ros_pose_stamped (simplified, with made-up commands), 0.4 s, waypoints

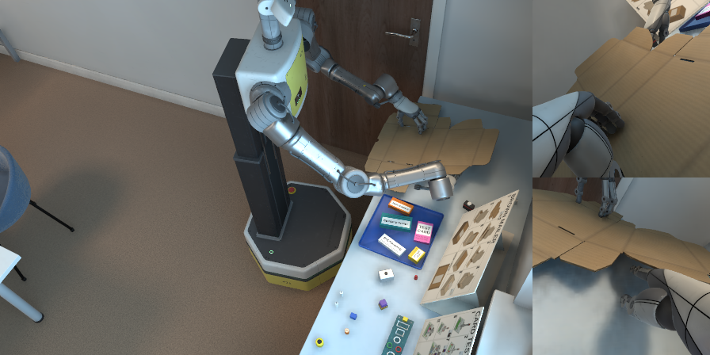R 676 -47 776, 1 5 -100, 21 98 5, 58, tips 26 89 115, 37 156 104, 6 169 105, -25 160 101. L 513 263 804, 17 -6 -98, -92 34 -18, 79, tips 11 -3 134, 24 -98 135, 6 -98 134, -11 -99 131. Base. Camera 620 -1325 2587, -29 54 -79, 94 29 -15
right_pose: {position: {x: 0.6759, y: -0.0473, z: 0.7755}, orientation: {x: 0.107, y: 0.994, z: 0.025, w: 0.002}}
right_gripper: {position: 0.0578}
right_thumb: {thumb_x: 0.0265, thumb_y: 0.0885, thumb_z: 0.1154}
right_index: {index_x: 0.0367, index_y: 0.1556, index_z: 0.1036}
right_middle: {middle_x: 0.0063, middle_y: 0.1695, middle_z: 0.1054}
right_ring: {ring_x: -0.0246, ring_y: 0.1599, ring_z: 0.1009}
left_pose: {position: {x: 0.5135, y: 0.2625, z: 0.8038}, orientation: {x: -0.571, y: 0.816, z: -0.074, w: 0.055}}
left_gripper: {position: 0.0786}
left_thumb: {thumb_x: 0.0109, thumb_y: -0.0035, thumb_z: 0.1340}
left_index: {index_x: 0.0245, index_y: -0.0984, index_z: 0.1355}
left_middle: {middle_x: 0.0059, middle_y: -0.0982, middle_z: 0.1345}
left_ring: {ring_x: -0.0111, ring_y: -0.0994, ring_z: 0.1314}
base: {forward: 0.0000, left: 0.0000, turn_left: 0.000}

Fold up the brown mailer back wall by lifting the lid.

right_pose: {position: {x: 0.6788, y: -0.0442, z: 0.7721}, orientation: {x: 0.107, y: 0.994, z: 0.024, w: 0.002}}
right_gripper: {position: 0.0594}
right_thumb: {thumb_x: 0.0266, thumb_y: 0.0878, thumb_z: 0.1156}
right_index: {index_x: 0.0370, index_y: 0.1596, index_z: 0.0971}
right_middle: {middle_x: 0.0066, middle_y: 0.1700, middle_z: 0.1050}
right_ring: {ring_x: -0.0250, ring_y: 0.1600, ring_z: 0.1003}
left_pose: {position: {x: 0.5145, y: 0.2620, z: 0.7872}, orientation: {x: -0.571, y: 0.821, z: -0.010, w: 0.007}}
left_gripper: {position: 0.0817}
left_thumb: {thumb_x: 0.0109, thumb_y: -0.0004, thumb_z: 0.1340}
left_index: {index_x: 0.0249, index_y: -0.0979, index_z: 0.1355}
left_middle: {middle_x: 0.0066, middle_y: -0.0984, middle_z: 0.1351}
left_ring: {ring_x: -0.0112, ring_y: -0.0993, ring_z: 0.1314}
base: {forward: 0.0000, left: 0.0000, turn_left: -0.001}
